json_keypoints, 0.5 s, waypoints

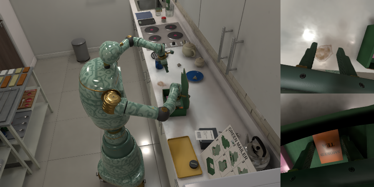R 512 -51 19, 9 -2 -100, -13 -99 0, 60. L 509 291 157, 26 -4 -96, -13 -99 0, 44. Base. Camera 161 -1229 1273, 5 75 -66, 99 -14 -8
{"right": {"points": [500.7, -49.0, 138.4, 516.7, -11.4, 18.7, 506.5, -90.5, 19.0]}, "left": {"points": [477.3, 295.1, 272.4, 505.1, 259.0, 156.9, 513.1, 322.3, 156.7]}, "base": [0.0, 0.0, 0.000]}

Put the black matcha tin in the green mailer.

{"right": {"points": [489.3, -70.6, 228.1, 505.5, -30.4, 108.4, 495.0, -114.5, 108.8]}, "left": {"points": [477.1, 294.4, 272.8, 505.0, 258.7, 157.2, 512.9, 322.1, 157.2]}, "base": [0.2, 0.2, 0.000]}
